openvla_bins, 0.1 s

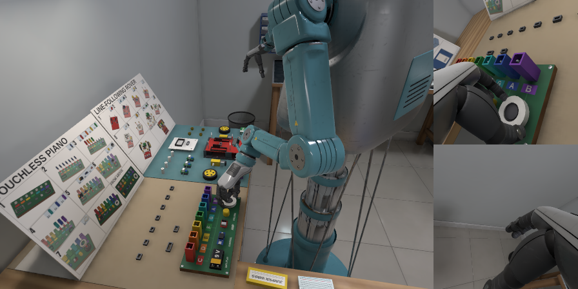R 174 -341 1323, 2 85 53, -62 -40 67, 96, tips 15 -12 123, 21 106 124, 4 106 125. L 39 181 913, 2 85 53, 72 -38 58, 28, tips 14 -17 124, 15 -75 125, 7 -44 63. Base. Camera 668, -2 -85 -53

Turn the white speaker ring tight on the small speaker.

128 128 128 128 128 128 255 128 128 128 128 128 128 128 128 128 128 128 128 128 149 141 35 128 128 128 128 128 128 128 128 128 128 128 128
